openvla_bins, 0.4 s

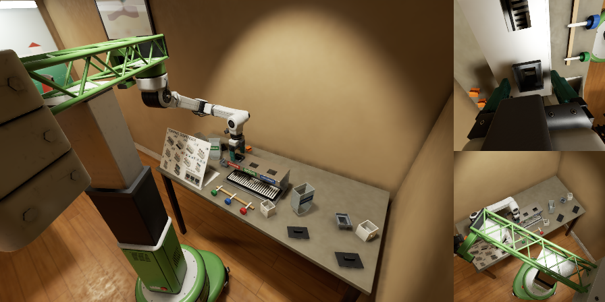R 66 24 1225, 8 82 56, -62 48 -62, 86. Base. Camera 890, -8 -83 -55

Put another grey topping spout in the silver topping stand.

103 74 133 135 191 171 234 128 128 128
